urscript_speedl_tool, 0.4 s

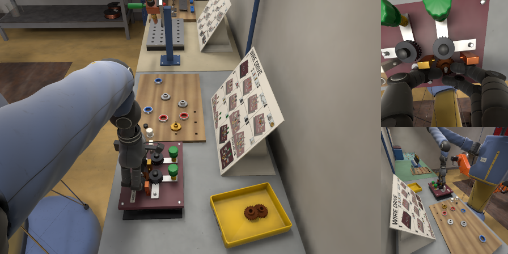R -153 664 448, -1 100 1, -13 1 -99, 6, tips 0 -16 158, 15 20 159, -15 5 157. Base. Camera 730, 0 71 71, 100 -1 0

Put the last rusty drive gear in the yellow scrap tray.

speedl(in_tool([0.001, -0.001, -0.081, 0.00, 0.00, 0.00]), a=5)
rq_move(255)
set_thumb([0.000, -0.003, 0.001])
set_index([0.000, 0.002, 0.001])
set_middle([0.000, 0.002, 0.001])
set_base([0.000, 0.000, 0.000])
